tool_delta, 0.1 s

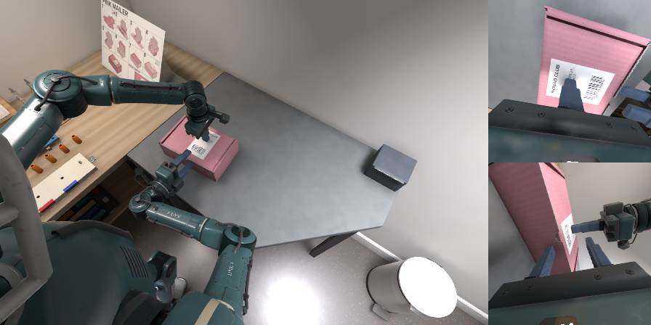R -191 683 406, 49 16 85, 8 -99 14, 60. L -139 683 497, 1 100 2, -49 2 -87, 0. Base. Camera 1594, 0 87 50, 100 0 0

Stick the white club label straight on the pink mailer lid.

R500500502500500500499 L499520503498500500500 B500500500
